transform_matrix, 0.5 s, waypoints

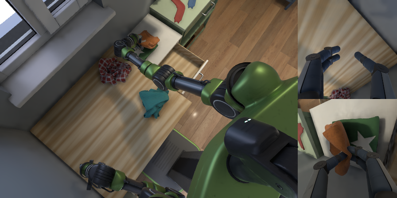R 677 -446 823, 1 -51 -86, -1 86 -51, 0, tips 0 -7 142, 12 7 145, -12 9 145. L 372 309 911, 14 1 -99, 84 53 12, 35, tips 0 26 145, 12 -26 147, -12 -26 147. Base. Camera 210 106 1918, 15 -24 -96, -79 -61 3
right matrix: -1.000 -0.011 0.007 0.677 -0.013 0.859 -0.511 -0.446 0.000 -0.511 -0.860 0.823; gripper: 0.000; thumb: 0.000 -0.007 0.142; index: 0.012 0.007 0.145; middle: -0.012 0.009 0.145
left matrix: -0.526 0.838 0.141 0.372 0.847 0.531 0.006 0.309 -0.070 0.123 -0.990 0.911; gripper: 0.035; thumb: 0.000 0.026 0.145; index: 0.012 -0.026 0.147; middle: -0.012 -0.026 0.147
base: 0.000 0.000 0.000

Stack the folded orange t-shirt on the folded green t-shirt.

right matrix: -1.000 -0.013 0.003 0.677 -0.013 0.867 -0.499 -0.441 0.003 -0.499 -0.867 0.814; thumb: 0.000 0.010 0.132; index: 0.012 -0.007 0.137; middle: -0.012 -0.007 0.138
left matrix: -0.526 0.838 0.141 0.372 0.847 0.531 0.005 0.308 -0.071 0.122 -0.990 0.912; thumb: 0.000 0.027 0.145; index: 0.012 -0.027 0.147; middle: -0.012 -0.027 0.147
